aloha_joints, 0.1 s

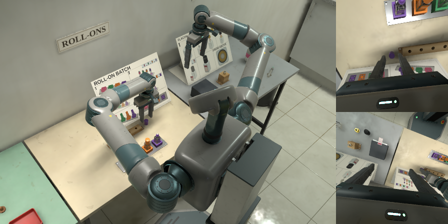R joints 133 75 -106 110 -71 110 -143, 454 -484 1117, 0 -1 -100, 0 100 -1, 128. L joints 94 -9 -102 81 -84 78 -100, 528 -195 853, 0 0 -100, 17 99 0, 47. Torso joints 645. Base. Camera -239 694 2137, 40 -56 -72, -78 -63 6
[1.639, -0.165, -1.784, 1.412, -1.472, 1.356, -1.751, 0.36, 2.321, 1.301, -1.846, 1.918, -1.236, 1.925, -2.494, 1.00, 0.645, 0.000, 0.000, 0.000]

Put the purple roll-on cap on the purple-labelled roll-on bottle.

[1.632, -0.166, -1.788, 1.410, -1.477, 1.352, -1.753, 0.36, 2.321, 1.301, -1.846, 1.918, -1.235, 1.925, -2.494, 1.00, 0.644, 0.000, 0.000, 0.000]
